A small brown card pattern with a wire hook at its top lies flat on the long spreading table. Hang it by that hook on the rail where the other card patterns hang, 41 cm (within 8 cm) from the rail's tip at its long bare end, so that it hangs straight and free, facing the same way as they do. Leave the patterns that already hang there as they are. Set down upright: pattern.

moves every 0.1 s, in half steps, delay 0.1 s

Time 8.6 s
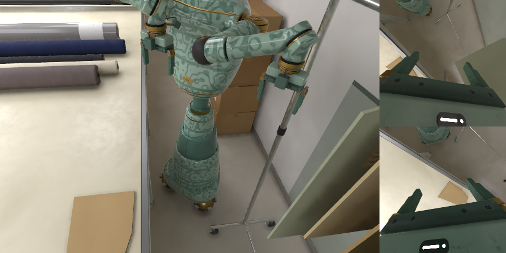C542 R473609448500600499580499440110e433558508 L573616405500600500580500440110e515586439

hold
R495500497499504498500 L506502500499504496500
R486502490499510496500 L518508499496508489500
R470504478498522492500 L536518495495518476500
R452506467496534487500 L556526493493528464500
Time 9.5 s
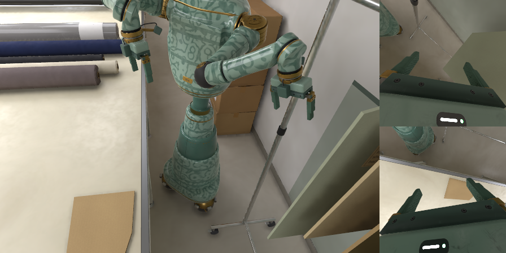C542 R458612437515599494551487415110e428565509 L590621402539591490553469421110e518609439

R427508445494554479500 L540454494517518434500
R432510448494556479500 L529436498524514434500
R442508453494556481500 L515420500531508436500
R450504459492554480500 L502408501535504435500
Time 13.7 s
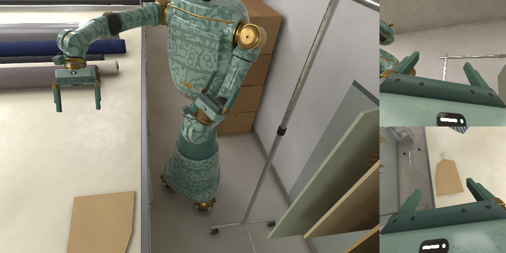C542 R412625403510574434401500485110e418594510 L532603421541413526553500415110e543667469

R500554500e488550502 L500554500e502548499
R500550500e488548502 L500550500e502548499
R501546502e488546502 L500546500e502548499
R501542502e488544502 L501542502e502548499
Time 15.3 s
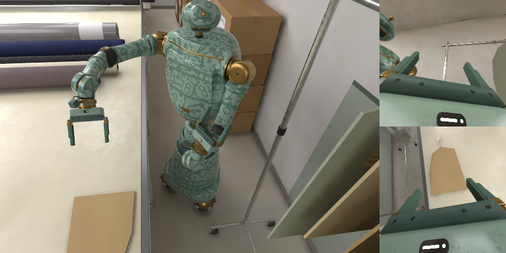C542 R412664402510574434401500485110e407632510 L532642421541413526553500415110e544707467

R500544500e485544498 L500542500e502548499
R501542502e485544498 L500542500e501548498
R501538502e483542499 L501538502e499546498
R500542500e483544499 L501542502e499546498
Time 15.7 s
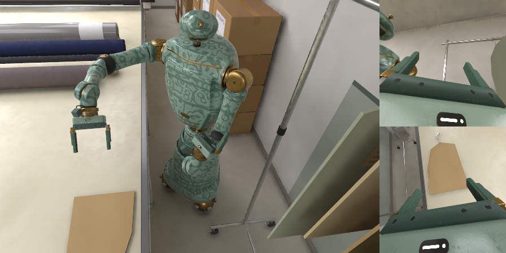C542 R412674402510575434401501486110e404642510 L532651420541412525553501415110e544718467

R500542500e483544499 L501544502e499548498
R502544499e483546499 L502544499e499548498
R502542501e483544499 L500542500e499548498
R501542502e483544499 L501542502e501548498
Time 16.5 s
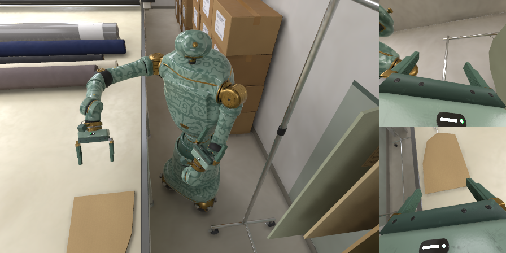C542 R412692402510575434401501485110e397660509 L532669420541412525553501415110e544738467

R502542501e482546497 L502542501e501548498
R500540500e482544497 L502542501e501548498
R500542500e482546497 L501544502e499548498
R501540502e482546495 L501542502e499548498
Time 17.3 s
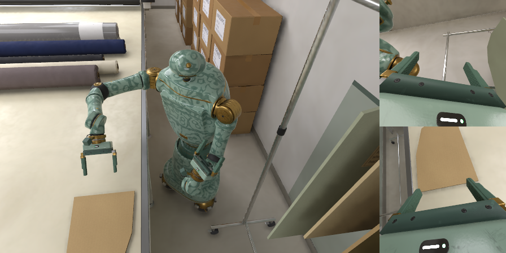C542 R412710402510575434401501486110e389679508 L532687420541412525553501415110e544758466

R502528501498500501500e484540495 L502530501e500546494
R502522501e486532496 L501522504e500538494
R501512502e491522497 L501516504e501524498
R502504501e495514497 L503510503e500512500
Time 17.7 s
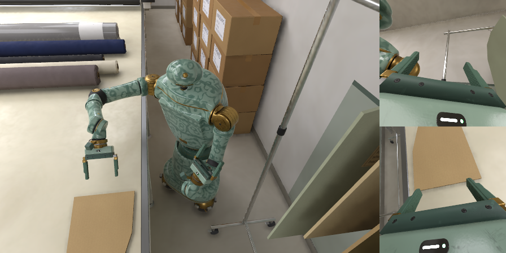C542 R412716402510574434401500486110e385688507 L532693421541413526553500415110e544767464

R502502501
R502502501
L501500502
hold
hold
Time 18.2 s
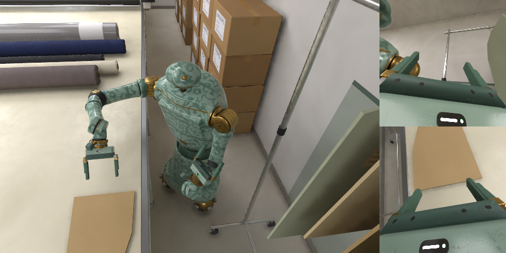C542 R412716403510574434401500486110e385689507 L532694421541413526553500415110e544769465

R501506491501500502500
R504512478502500501500
R507520456506500500500
R508528439509500501500
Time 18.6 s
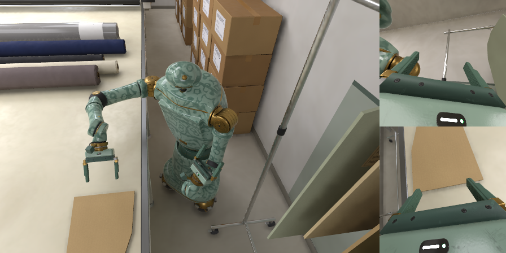C542 R412718399510575435401500486110e386689504 L532694421541413526553500415110e544769465

R511536426509500503500
R513540421509502503500
R513540421509502501500
R511538428507500502500
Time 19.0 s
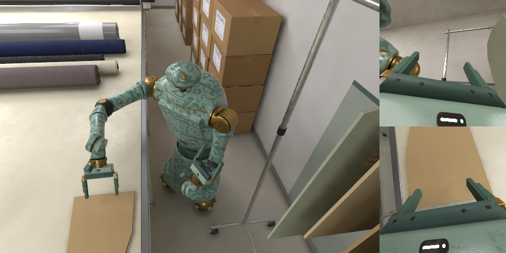C542 R415726383509580441401500486110e398690489 L532695421541413526553500415110e544769465

R508534443
R506528456501502502500
R504520472
R504514484
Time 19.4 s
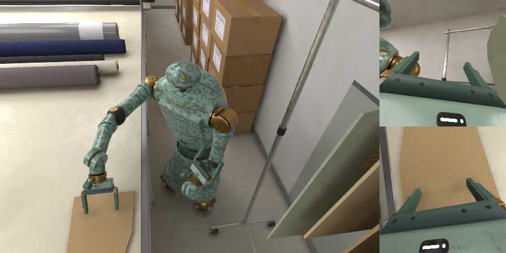C542 R416733372509582444401501486110e416692476 L532695421541413526553500415110e544769465

R500506494
hold
hold
hold
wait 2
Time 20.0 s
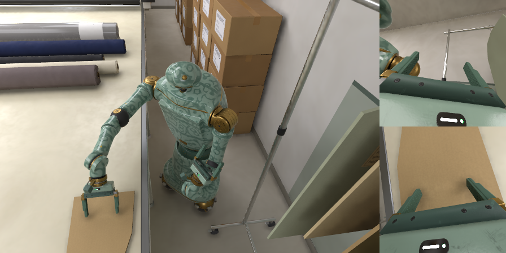C542 R416735371508582443401500486110e420693474 L532695421541413526553500415110e544769465

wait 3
R499502498
R501506496
R503508495
R503506495
R501508496
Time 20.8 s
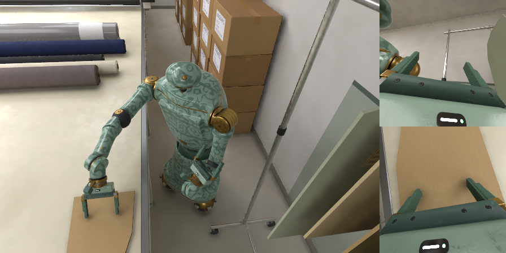C542 R416736370508582443401500486110e423693473 L532695421541413526553500415110e544769465

hold
hold
R501508502
R500510506502500501500
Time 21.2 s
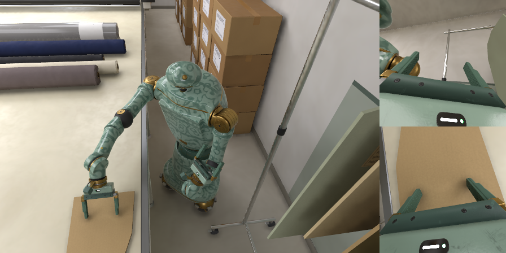C542 R416736370508582443401500486110e425693472 L532694421541413526553500415110e544769465

R498512520
R495516533507500502500
R491520547509498501500
R490526557511498503500
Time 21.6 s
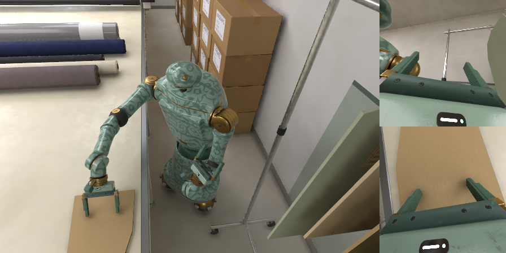C542 R416736373508582444401500486110e417693475 L532695421541413526553500415110e544769465

R488530569513500502500
R485536576516500504500
R485542576518498503500
R486546577520498502500
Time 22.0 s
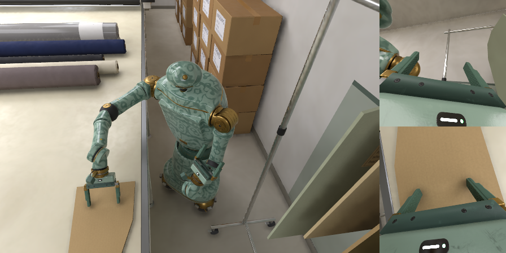C542 R415736385507585447401500487110e403693485 L533695421541413526553500415110e544769465

R485550580520500504500
R484554584522500504500
R483556587522500504500
R483556589522500504500
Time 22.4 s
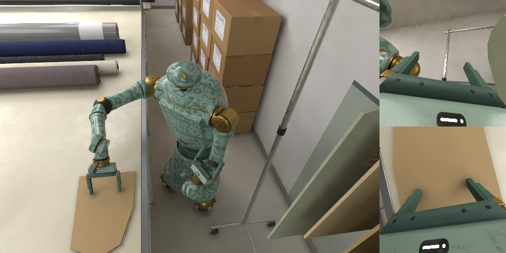C542 R413736399506588453401500486110e393691495 L533695421541413526553500415110e544769465

R496504495500500500500 L495500497
R501504468
hold
R502504506 L503498503
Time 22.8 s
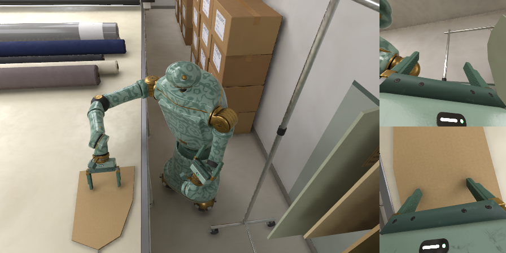C542 R411736403506588453401500487110e390691498 L532695421541412526553500415110e544769465

hold
R501504502
R502506501502500499500
R502508499
R502508501504500501500
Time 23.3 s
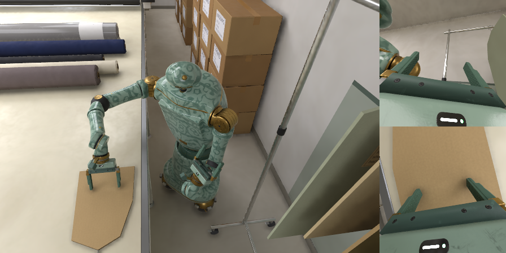C542 R411736403506589454401500487110e390691498 L532695421541413526553500415110e544769465

R501508504506500500500
R501510510513500502500
R499512517520500502500
R497514524526500503500
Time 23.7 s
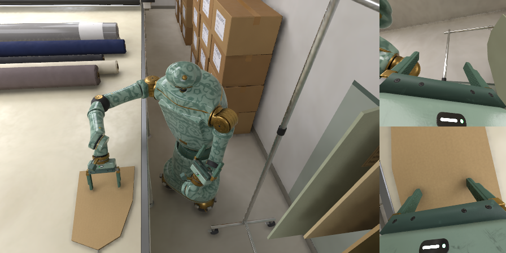C542 R411736403506591458401500487110e391689496 L532695421541413526553500415110e544769465

R495516533530500503500 L500500500
R492518542535500504500
R492518549535500506500
R490516555533502505500
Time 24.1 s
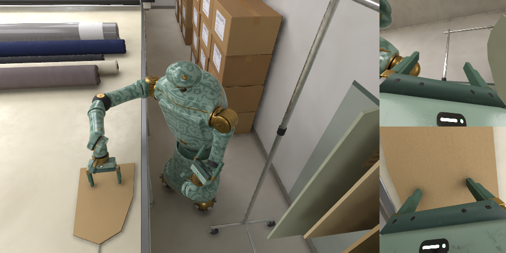C542 R411736409503597476401500486110e395684493 L532695421541413526553500415110e544769465

R490516562530502503500
R488514569524500503500
R488512571518500503500
R488510571511500501500
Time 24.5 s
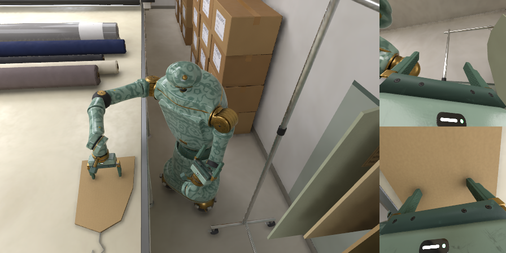C542 R409737421501600496401500486110e395680494 L532695421541413526553500415110e544769465

R489508574
R488506577
R486506577
R488506577
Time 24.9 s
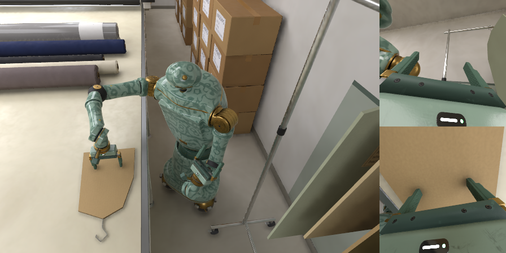C542 R407737436500600500401500486110e387678505 L532695421541413526553500415110e544769465

R490506576
R487506575
R487506575
R488506577
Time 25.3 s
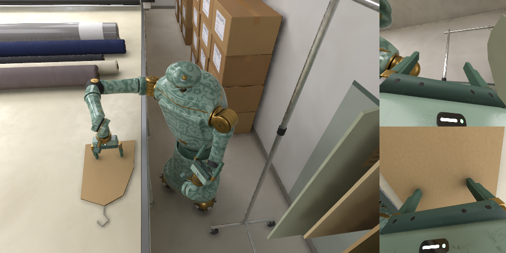C542 R405737451500600499401500486110e380678519 L532695421541413526553500415110e544769465

R490504576
R490504576
R489506574
R488506577
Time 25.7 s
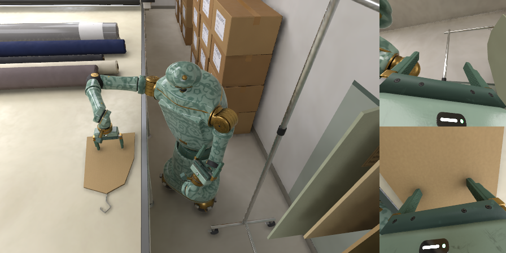C542 R402737466500600500401500486110e376679534 L532695421541413526553500415110e544769465

R488504577
R489504574
R490504570
R492506561
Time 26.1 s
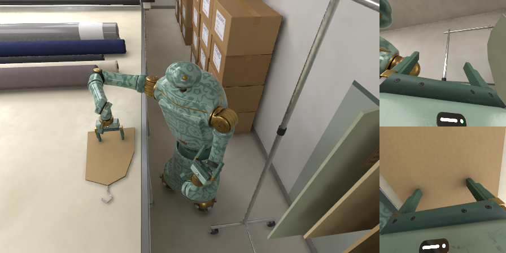C542 R400737482500600500401500486110e375680549 L532695421541413526553500415110e544769465

R492506550
R494506535
R497504524
hold
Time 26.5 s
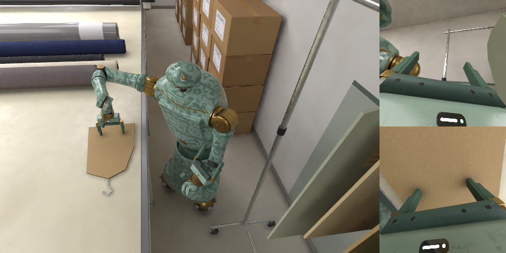C542 R399737492500600499401500486110e377682561 L532695421541413526553500415110e544769465

hold
hold
R500496500
R501490498
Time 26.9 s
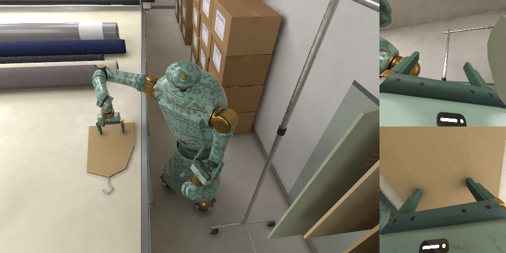C542 R399737493500600500401500486110e377682562 L532695421541413526553500415110e544769465

R502478487502500499500
R506472473502500499495
R510474451
R514480429500500500489
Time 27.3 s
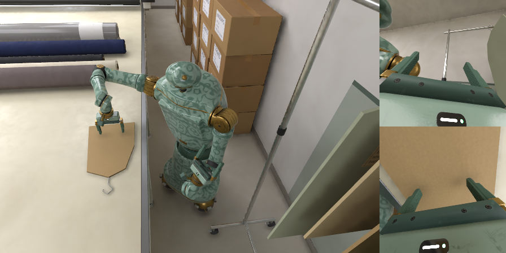C542 R399733489500600501401501486105e376680558 L532695421541413526553500415110e544769465

R517490411500498500500
R518498402498498501495
R519500398498498501500
R520500395498498501495
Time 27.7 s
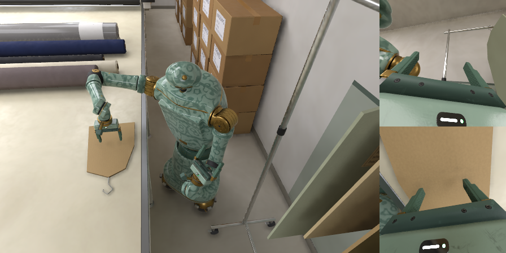C542 R402731470500600501401501485094e376677539 L532695421541413526553500415110e544769465

R521500397
R521500397498498501494
R519500398
R518500394498498501495
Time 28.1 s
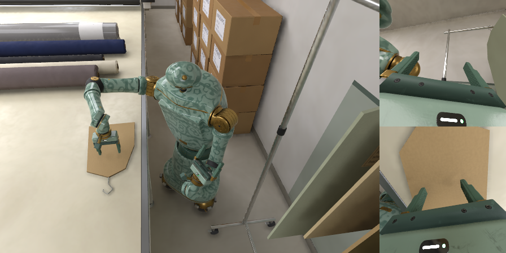C542 R407731448501600502401501484083e381676518 L532695421541413526553500415110e544769465

R518500396
R520500395496498501494
R520500395496496501500
R519502398498496501497
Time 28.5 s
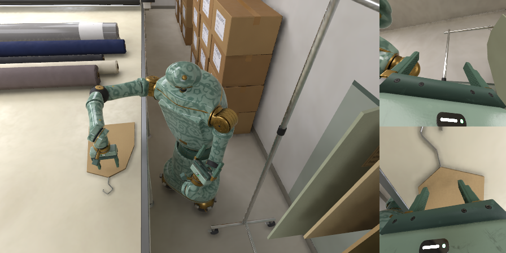C542 R411731426501600502402501483072e392676498 L532695421541413526553500415110e544769465

R515506405
R515510418
R512516436
R507520454
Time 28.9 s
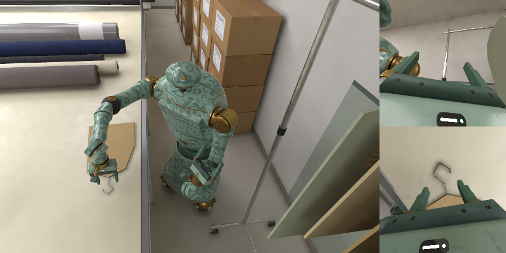C542 R414733407501600502402502481069e411679480 L532695421541413526553500415110e544769465

R502518472
R500512485
R500506494
hold
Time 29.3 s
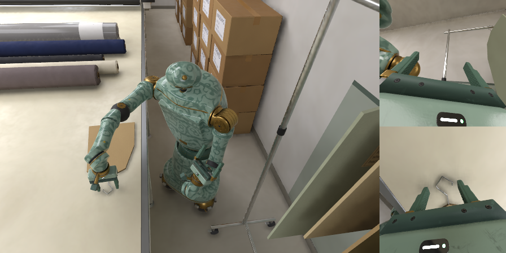C542 R415736402501600502402501481069e422683473 L532695421541413526553500415110e544769465

hold
hold
R498500501498500501500
R496504501496500501500
R496508501
